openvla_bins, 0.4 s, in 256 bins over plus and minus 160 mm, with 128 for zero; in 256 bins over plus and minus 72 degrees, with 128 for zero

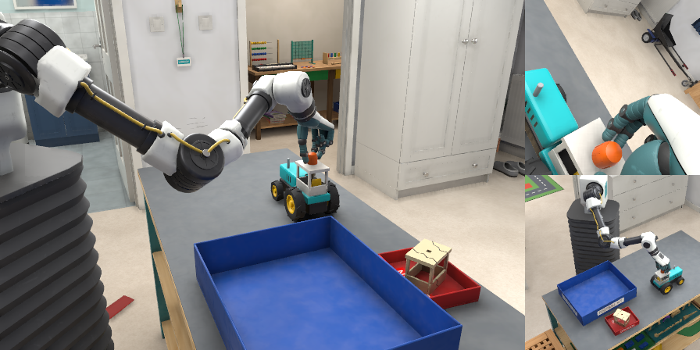R 129 -50 1170, 2 94 35, 63 -29 72, 33, tips 15 23 124, 24 71 125, 6 71 125, -10 40 66, -22 39 59. Base. Camera 561, -2 -93 -37

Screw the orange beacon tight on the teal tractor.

129 129 128 127 69 104 88 128 128 128 128 128 128 128 128 128 128 128 128 128 128 128 128 128 128
